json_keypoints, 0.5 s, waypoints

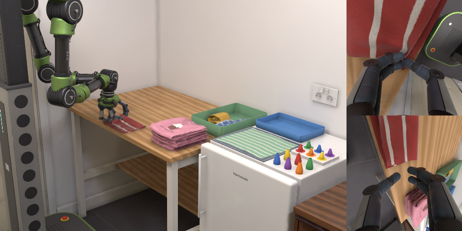R 420 -112 102, 59 0 -81, 81 0 59, 14, tips 0 -16 145, 12 15 147, -12 15 147. L 431 70 16, 15 4 -99, -95 -26 -15, 0, tips 0 6 138, 12 -9 142, -12 -8 142. Base. Camera -856 -2229 956, 57 75 -33, 80 -61 0
{"right": {"points": [349.5, -112.3, 199.1, 406.4, -111.9, 92.1, 434.2, -112.0, 112.4], "thumb": [0.0, -16.4, 145.4], "index": [11.5, 15.0, 146.6], "middle": [-11.5, 15.1, 146.8]}, "left": {"points": [412.8, 65.0, 134.9, 421.1, 67.5, 14.8, 440.1, 72.7, 17.9], "thumb": [0.0, 5.7, 138.4], "index": [11.5, -9.1, 141.8], "middle": [-11.5, -8.0, 141.9]}, "base": [0.0, 0.0, 0.000]}

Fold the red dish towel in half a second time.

{"right": {"points": [349.8, -112.5, 199.0, 406.7, -111.9, 92.0, 434.5, -112.0, 112.3], "thumb": [0.0, -17.1, 145.3], "middle": [-11.5, 15.5, 146.4]}, "left": {"points": [410.9, 64.8, 134.4, 419.1, 67.2, 14.2, 439.7, 72.9, 17.7], "thumb": [0.0, 10.2, 143.4], "index": [11.5, -10.1, 145.3], "middle": [-11.5, -9.4, 145.5]}, "base": [-0.5, 0.0, 0.000]}
